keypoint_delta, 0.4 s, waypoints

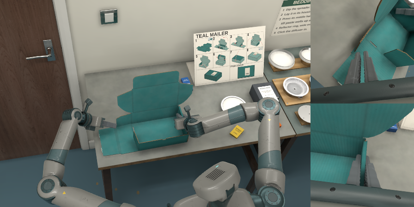R 209 1580 1175, -19 64 75, 97 0 24, 9. L -134 1566 1090, 65 69 31, 74 -49 -47, 9. Base. Camera 1623, 4 78 62, 100 -5 0

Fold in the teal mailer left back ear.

R500501501504500500496500498 L523505547493502513506501486 B500500500
